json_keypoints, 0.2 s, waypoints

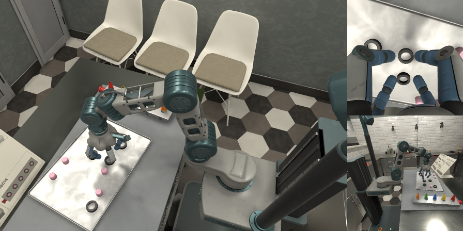R 571 81 94, -1 -1 -100, 66 75 -1, 56, tips 0 -38 157, 37 0 157, 0 37 157, -37 0 157. Base. Camera 228 496 993, 13 -59 -79, -96 -28 5
{"arm": {"points": [572.2, 82.1, 214.1, 545.8, 52.8, 94.6, 595.7, 109.7, 93.6], "thumb": [0.0, -37.8, 156.9], "index": [37.2, 0.0, 157.5], "middle": [0.0, 37.0, 157.1], "ring": [-37.5, 0.0, 157.2]}, "base": [0.0, 0.0, 0.000]}

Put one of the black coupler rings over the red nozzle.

{"arm": {"points": [572.8, 83.3, 198.0, 547.2, 54.5, 78.1, 597.5, 111.7, 77.8], "thumb": [0.0, -37.8, 156.8], "index": [37.3, 0.0, 157.4], "middle": [0.0, 37.0, 157.0], "ring": [-37.6, 0.0, 157.2]}, "base": [0.1, 0.0, -0.001]}
